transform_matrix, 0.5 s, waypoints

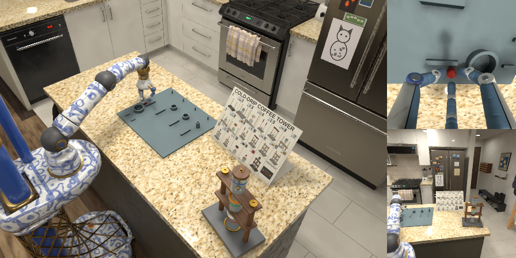R 640 192 43, -7 -1 -100, -89 45 6, 27, tips 0 -22 147, 19 11 147, -18 11 147. Base. Camera -113 -1097 1163, 48 55 -68, 75 -66 0
matrix: -0.450 -0.890 -0.074 0.640 -0.892 0.452 -0.010 0.192 0.043 0.061 -0.997 0.043; gripper: 0.027; thumb: 0.000 -0.022 0.147; index: 0.019 0.011 0.147; middle: -0.018 0.011 0.147
base: 0.000 0.000 0.000

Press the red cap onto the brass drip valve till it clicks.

matrix: -0.450 -0.891 -0.069 0.639 -0.892 0.451 -0.013 0.193 0.042 0.056 -0.998 0.037; thumb: 0.000 -0.021 0.147
